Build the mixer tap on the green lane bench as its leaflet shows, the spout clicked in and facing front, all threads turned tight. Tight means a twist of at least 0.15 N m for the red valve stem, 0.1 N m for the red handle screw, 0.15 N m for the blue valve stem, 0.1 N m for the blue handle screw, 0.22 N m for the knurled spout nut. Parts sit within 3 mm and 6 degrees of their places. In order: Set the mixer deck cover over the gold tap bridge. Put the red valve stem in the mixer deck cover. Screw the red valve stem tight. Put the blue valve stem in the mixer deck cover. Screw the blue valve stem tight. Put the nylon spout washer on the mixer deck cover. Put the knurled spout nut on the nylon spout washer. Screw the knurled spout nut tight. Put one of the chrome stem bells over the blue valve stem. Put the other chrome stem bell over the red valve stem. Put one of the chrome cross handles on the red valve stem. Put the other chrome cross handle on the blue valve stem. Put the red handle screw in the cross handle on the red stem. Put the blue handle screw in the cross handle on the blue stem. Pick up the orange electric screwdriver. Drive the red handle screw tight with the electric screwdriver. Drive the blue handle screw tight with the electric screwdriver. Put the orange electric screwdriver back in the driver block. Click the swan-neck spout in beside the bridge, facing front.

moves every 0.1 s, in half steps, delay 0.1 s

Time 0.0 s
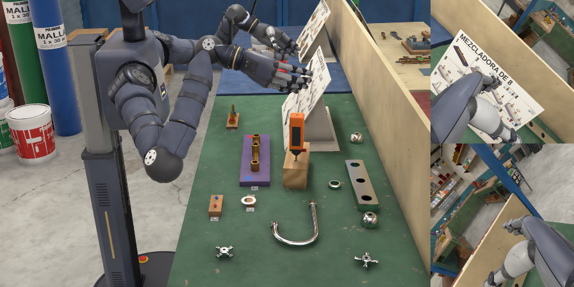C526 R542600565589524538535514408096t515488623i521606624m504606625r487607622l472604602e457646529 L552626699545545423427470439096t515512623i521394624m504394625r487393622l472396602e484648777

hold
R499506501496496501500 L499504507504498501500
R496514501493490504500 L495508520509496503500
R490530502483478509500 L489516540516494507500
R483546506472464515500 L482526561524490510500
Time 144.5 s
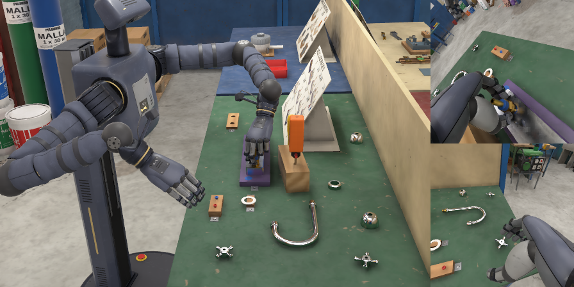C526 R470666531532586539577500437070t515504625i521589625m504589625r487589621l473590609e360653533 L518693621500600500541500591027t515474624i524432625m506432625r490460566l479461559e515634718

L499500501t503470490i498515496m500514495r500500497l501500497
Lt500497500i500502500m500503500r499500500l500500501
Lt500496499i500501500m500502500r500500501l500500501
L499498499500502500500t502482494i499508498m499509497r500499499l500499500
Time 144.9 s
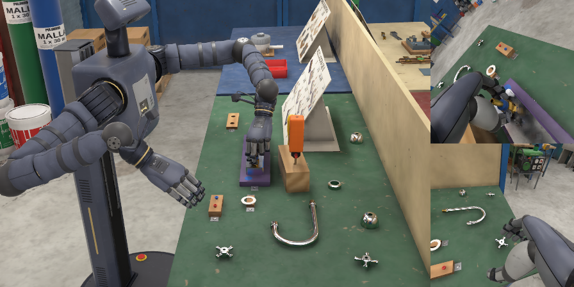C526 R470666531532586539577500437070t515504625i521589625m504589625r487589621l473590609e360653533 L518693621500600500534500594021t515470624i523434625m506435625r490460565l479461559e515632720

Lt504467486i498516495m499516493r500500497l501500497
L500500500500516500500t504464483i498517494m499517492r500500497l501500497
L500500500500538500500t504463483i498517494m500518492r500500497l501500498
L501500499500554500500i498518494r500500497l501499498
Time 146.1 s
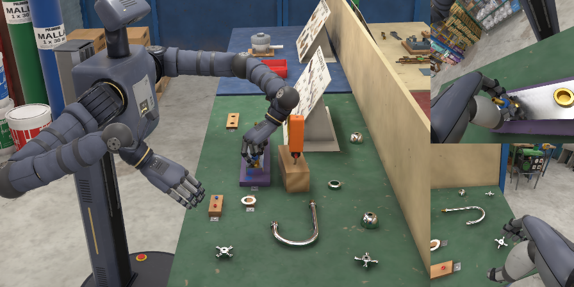C526 R470666530532586539577500437070t515504625i521589625m504589625r487589621l473590609e360654533 L518693620500600499596500528011t529465623i523437625m505441624r490459557l478459552e514639697

hold
Lt483468483m500512493r499498499
Rt500499500i500501500m500499500
Rt500496500i498506500m500484495r500492499l500499500
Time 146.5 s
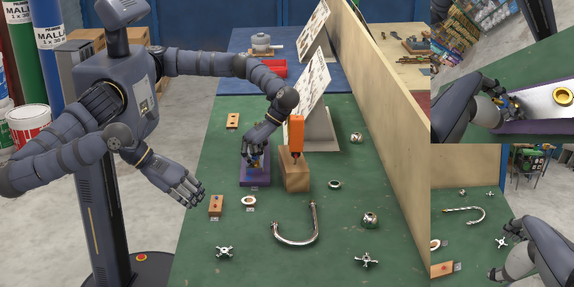C526 R470666531532586539577500437070t515504625i521589625m504589625r487589621l473590609e360654533 L518693621500600499596500528011t528465623i524437625m504441624r490458556l478458551e514639696

Rt500490500i496511500m501463478r501472490l503480501
Rt500486499i495513499m502459460r502455467l506455487 Lt483468483i497517493m502513493
Rt500488498i496510498m502473458r503461454l506453463
Rm501490471r502480460l503472453
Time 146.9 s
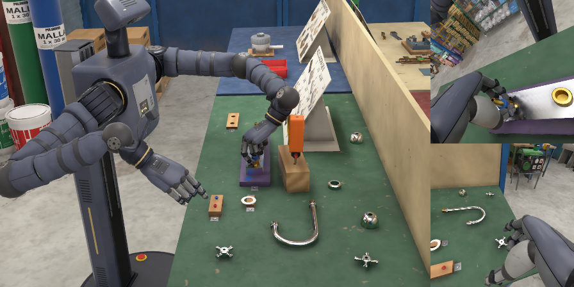C526 R470666531532586539577500437069t515492624i516603625m505548594r488550600l477554605e360654533 L518693621500600499596500528011t527465623i523436625m504441624r490457556l478458551e514639696

Rm501499489r501495480l500495465
Rm500500496l499502485
Rt500502501i500499500r500501495l500501495 Lt486469484i498517494
R504504507499496501500t500514502i500491502r500501496 Lt493485494i499508497m501506497
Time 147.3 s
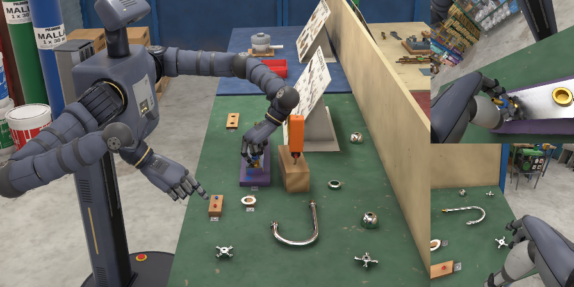C526 R470666531532586539577500437072t515488623i515606624m506544575r490539570l478539561e360654533 L518693621500600499596500528011t527465623i523436625m504441624r490457556l478458551e514639696

R514510517496492501500t500516500i500489502 Lt500501500i500499500m500499500
R532520534490484504500i500485496 L497492503t500502500i500498500m500498500
R549532553485472507500t500508493i500488493 L497482503t499503500i500497500m500497500
R567546571477460509500t500505493i500488486 L501466504t499503500i500496500m500497500
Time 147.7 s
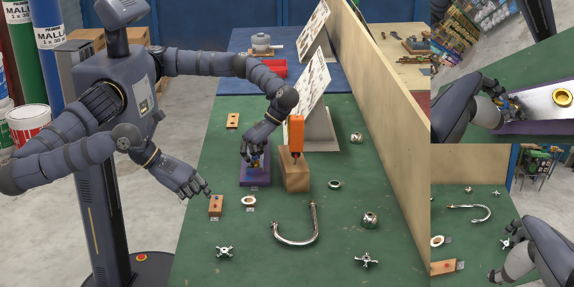C526 R475669536526589537583499444048t515504623i515589624m506544575r490540567l478539560e362651531 L517692621500600500596500527015t528467623i523435625m504439624r490457556l478458551e514639696

R579554582470450510500i500496492 L503450508500498500500t496511501i500491501m500491501r500501502l500501502
R583558589466444509500t500504493i500497493 L505444524501486501500t492511501i500493500m501490501r500501504l501503503e505464535
R583558592465440508500t500505497i500498500r500500499 L505446547504474501500t491509501i500497500r501503505l501502505e506464562
R580558589468442505500t500511497i501491499m500499497r500500497l501501498 L507458568507458504500t492504501m502496501r500501506l500501503e503476595
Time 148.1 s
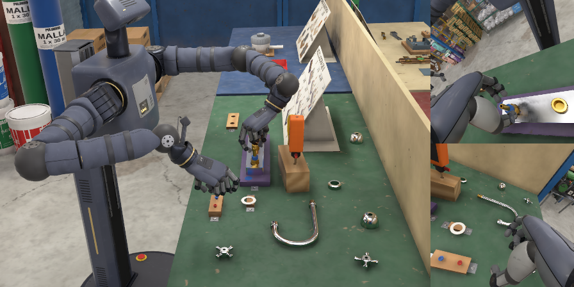C526 R491682552507597523598498479038t515510615i515581612m506544575r490540567l478539560e383636522 L518682624500600501594500534034t522477624i523427625m505430625r490458559l478460553e514634700

R575558587472450503500t500502499i500498499m500499500r500500499l501500499 L508472586507444507500r500500504l500500502e497484617
R566556575477460500500t501506499i501495498m500500498r500500498l500500498 L510484593509436508500t497501500r500499503l500500502
R555550561482470499500t501508498i501493497m501500497r500500497l500500497 L508488592509432508500r500500502
R539538543489480497500t500498500i500502500m500500501r500500501l500500501 L507490588507432510500t499500500r500500502l501500502
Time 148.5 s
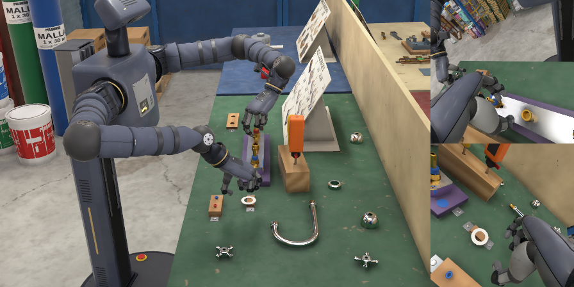C526 R506694569499600505599500515028t515517613i516575611m506543573r490540564l479539558e413625521 L520676643494600505572501569037t516480624i523427625m506427626r490459564l478461557e514630723

R524524527494488497500t500494498i499507501 L505488586506432511500i500499500l501500502e455488621
R512512514497494497500m500500503r500500502l500500502 L507488588506432511500r500500501e448484611
Rr500500501l500500501 L507488588503432511500
L508490589503432511500l500500501
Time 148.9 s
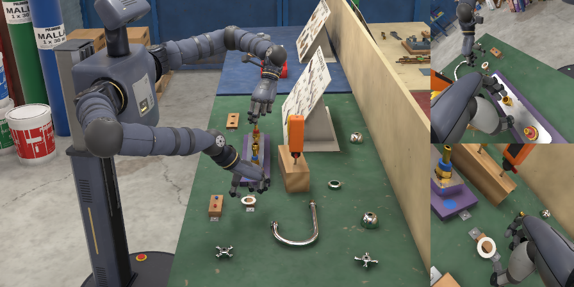C526 R511699574500600500597500523033t516514611i515580611m506543574r490540565l479539559e425624524 L521674661484599504529501596038t515480624i523427625m506427626r490459566l479461559e505627749

L508490589502432513500
L508490589499432513500
L507490590497432511500
L507490590497432511500
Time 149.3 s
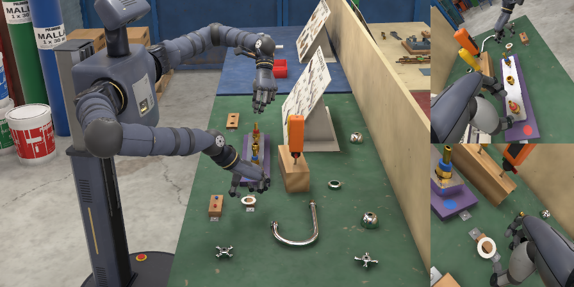C526 R511699574500600500597500523034t516513611i515581611m506543574r490540566l478539560e425624524 L523672680476597493478501598038t515480624i523426625m506427626r490459566l479461560e489629770

L507490590496432510500
L505490589496432510500
L505488589493432510500
L505490589492432509500
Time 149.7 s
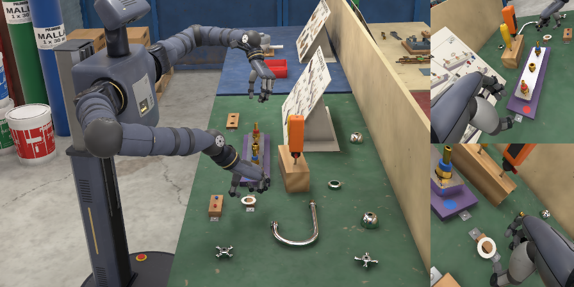C526 R511699574500600500597500522034t516513611i515581611m506543574r490540566l478539560e425624524 L525670699476594477433501574038t515480624i523426625m506427626r490459566l479461560e469632785

L504490590490432507500
L501490591492432506500e408530520
L503490589490432504500e411532514
L503492589489436503500e421528507
